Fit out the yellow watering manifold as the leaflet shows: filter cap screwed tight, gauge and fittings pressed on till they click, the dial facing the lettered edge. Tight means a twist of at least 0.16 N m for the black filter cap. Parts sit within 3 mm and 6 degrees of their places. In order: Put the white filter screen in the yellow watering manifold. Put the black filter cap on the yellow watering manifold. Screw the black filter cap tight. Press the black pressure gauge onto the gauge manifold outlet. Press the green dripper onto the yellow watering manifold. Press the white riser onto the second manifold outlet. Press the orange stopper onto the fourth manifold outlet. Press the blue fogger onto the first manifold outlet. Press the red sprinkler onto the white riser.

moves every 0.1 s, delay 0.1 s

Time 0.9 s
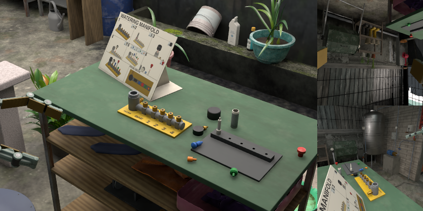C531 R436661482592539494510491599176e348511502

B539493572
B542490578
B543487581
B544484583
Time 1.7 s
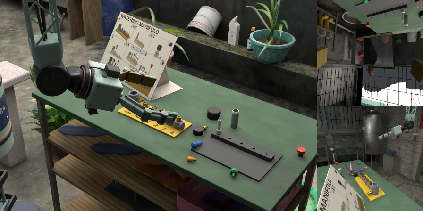C531 R508661533585539534466491594176e419511513

B533476575
B529475570
B524477562
B520479555
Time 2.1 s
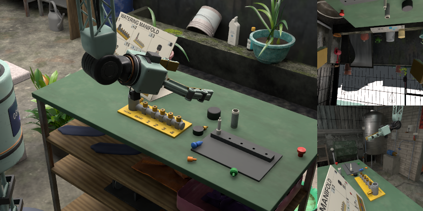C531 R528661558577539550449491586176e448511525

B516483546
B512486537
B508489526
B505493516
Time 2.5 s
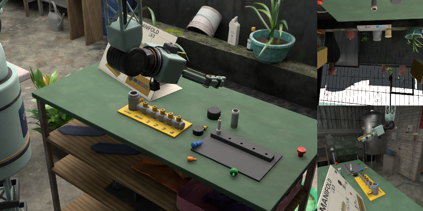C531 R538661580569539561437491577176e463511534

hold
hold
hold
hold
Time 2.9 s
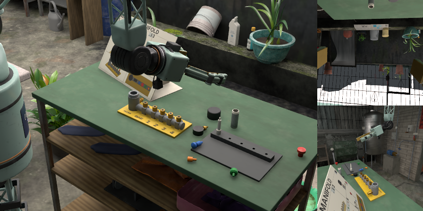C531 R538661582568539562436491576176e466511535

hold
hold
R505499506498501501500
R512501513497501501460
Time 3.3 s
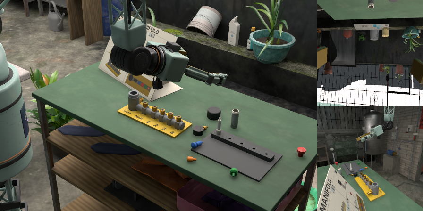C531 R538661582568539562436491576176e466511535

R520515522496502502460
R525532526495502502460
R527543529495502502460
R525545529495503501460
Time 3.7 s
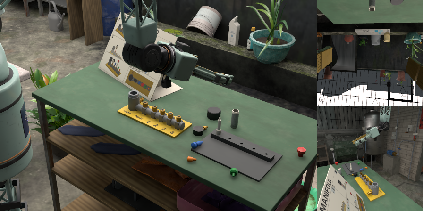C531 R546667590568543559437493577160e471514544

R524546526496503501460
R524547526496503501460
R524548525496503502460
R523547525495503502460
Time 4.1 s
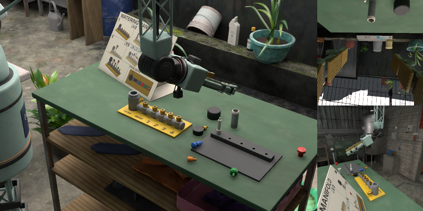C531 R556686601568547556438496578103e486529556

R522546523495503501465
R520544520495503501500
R516534515496503501500
R511521510
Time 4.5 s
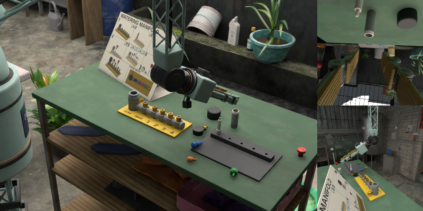C531 R565705611568552552440499580053e497544568

R504509503
hold
R500501500
hold
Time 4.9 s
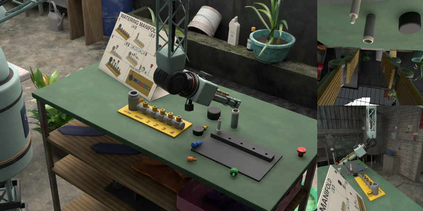C531 R568711613569553550441500581053e499549571

R501501500500500500488
R503504500
R506509501
R509515503499501501500
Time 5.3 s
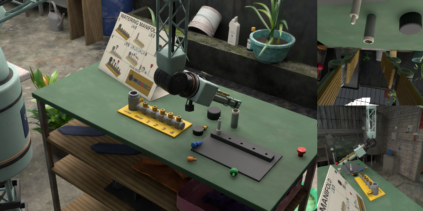C531 R569712613569553550441500581049e500549572

R511518504
R510517505
R508516505
R505509504
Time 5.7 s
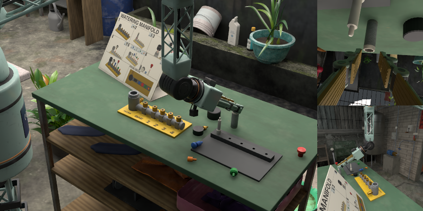C531 R573719615568554549442500581041e503555574

R503506502
R501503500500500500500
R500501500
hold
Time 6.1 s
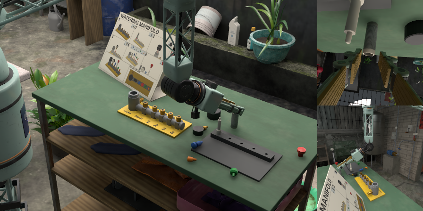C531 R574722616569554549442500581041e504559575

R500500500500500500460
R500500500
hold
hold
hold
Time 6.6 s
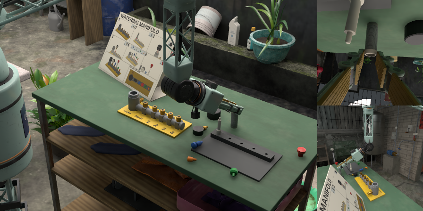C531 R574722616569554549442500581027e504559575

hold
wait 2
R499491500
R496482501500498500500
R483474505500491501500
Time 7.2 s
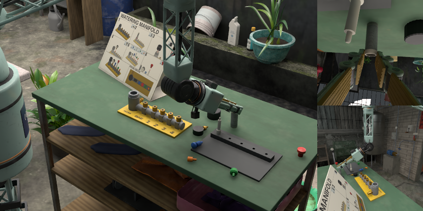C531 R574721616569553549442500581026e504558575

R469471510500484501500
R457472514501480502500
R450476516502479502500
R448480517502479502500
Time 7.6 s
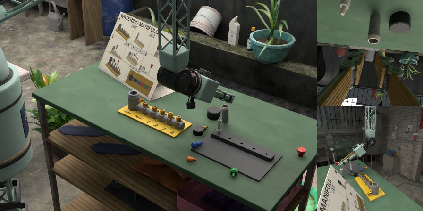C531 R563709620560555559429501571021e498546571

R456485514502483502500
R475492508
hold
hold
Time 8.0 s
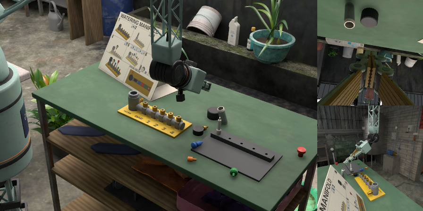C531 R546703625547555569417500556000e494539567

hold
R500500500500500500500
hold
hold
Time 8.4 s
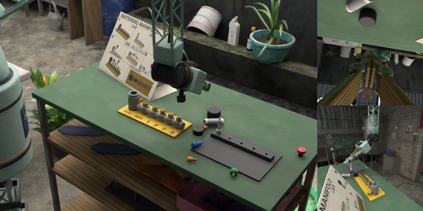C531 R546703625545555571416498555000e494539566

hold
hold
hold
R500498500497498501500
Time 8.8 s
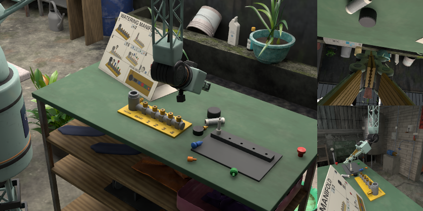C531 R546703625545555570417499555000e494539567

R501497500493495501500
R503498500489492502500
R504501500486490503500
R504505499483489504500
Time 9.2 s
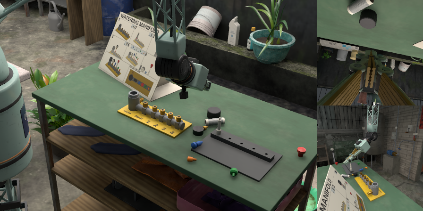C531 R547702625541561568413502550000e491535568

R505507499482488503500
R507510499482488503500
R507512499483489503528
R507513499483490503500
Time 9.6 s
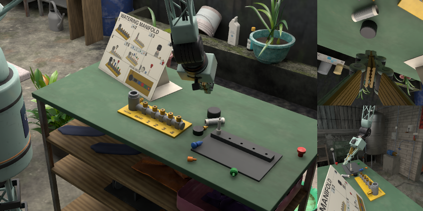C531 R549705625527576559406507533000e488529575

R507513499483490503540
R508514499483490503540
R507514499484490502540
R506514499486491502540
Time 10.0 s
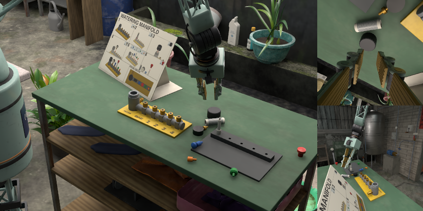C531 R551710624516587546402509518032e488530584

R505514500486492502540
R504513500487492502535
R504512500487492502500
R504512499486492502500
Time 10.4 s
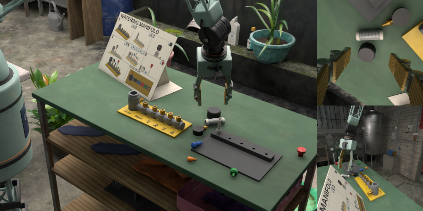C531 R554716624507595529400507501097e490533592

R503513500486491502500
R502514500485491502500
R502513499485491501500
R502512499488493501500
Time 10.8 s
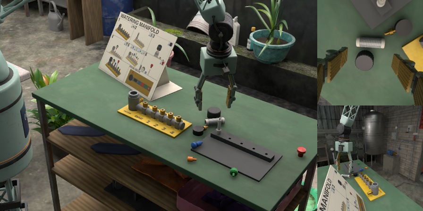C531 R556721624502599515401504489103e492539601

R500510499492496501500
R500506499495498500500
hold
hold
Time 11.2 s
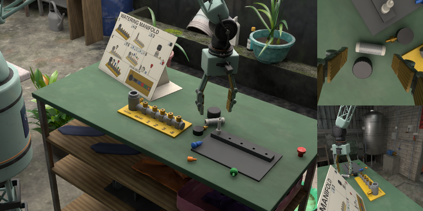C531 R557725623499600501402500480103e493543607

hold
R499505499500500500484
R499511499
R499519499500501500500
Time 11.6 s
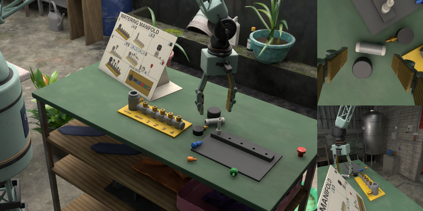C531 R557726623500600500402500480103e493543608

R499523499
R500522499
R500518499
R500512500
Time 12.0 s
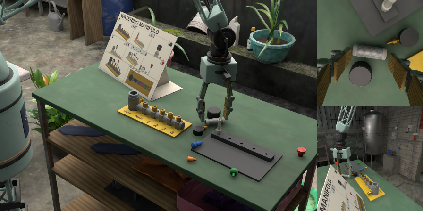C531 R556734623500600500402500481087e496549609

R500507500
R500503500
hold
hold
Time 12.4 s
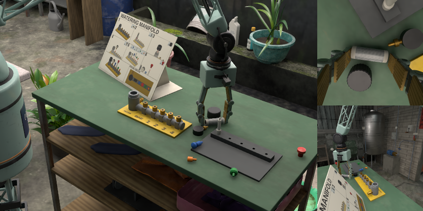C531 R556738622500600500402500481087e497552609

R500500500500500500460
R500500500500500500460
R500500500500500500460
R500500500500500500460
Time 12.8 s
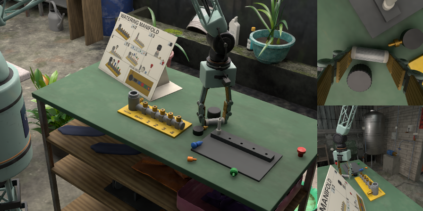C531 R556738622500600500402500481076e498552609

R500500500500500500490
R500500500500500500490
R500500500500500500490
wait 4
R502496500
R505494501
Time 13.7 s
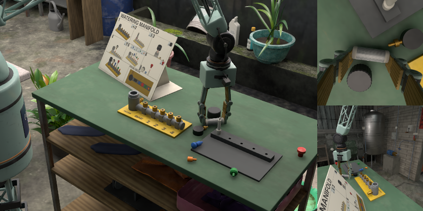C531 R556738622500600500402500481075e498552609

R512494501
R519498501
R522500501
R523500501
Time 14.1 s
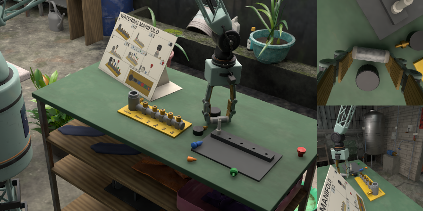C531 R561736623500600500402500481075e498553609

R523500501500499499500
R522500501
R520502501500499499500
R517503501
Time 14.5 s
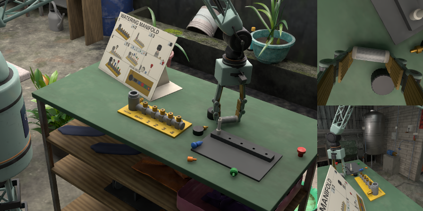C531 R570736623499600500402499480075e501558608

R511504500
R504504500
R500503500
hold
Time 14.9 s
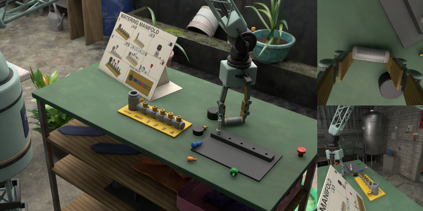C531 R575738623499600500402499479075e502562608

R500500500
hold
R500501500500499500514
R500500500
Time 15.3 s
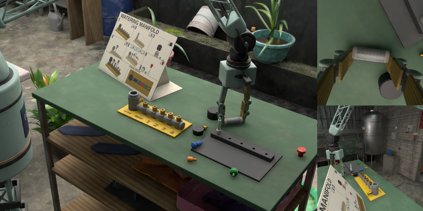C531 R575738623500600500402500479075e502562608

hold
hold
R500499500
R500493500
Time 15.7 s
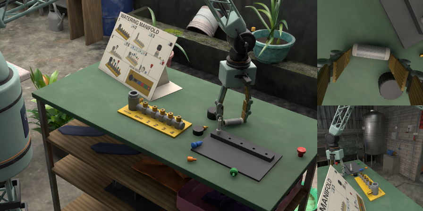C531 R575738623500600500402500478090e502562608

R499487500
R499482500500494499500
R498482499499488498500
R497486499498483498500
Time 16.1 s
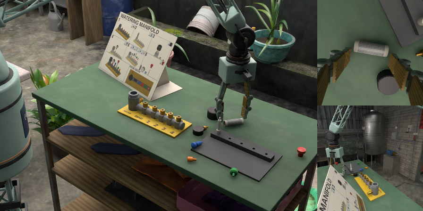C531 R575732623501600500404501473090e501558608

R496490498498481498500
R495493498498481498500
R495493498498481498493
R494494498498481498500
